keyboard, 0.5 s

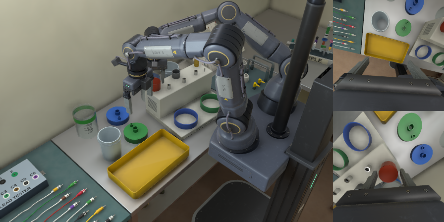R -55 935 1253, 0 100 0, -99 0 -17, 64. L -97 804 956, 0 100 0, 56 -1 83, 110. Base. Camera 1121, 0 66 75, 100 0 0

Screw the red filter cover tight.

R> q34
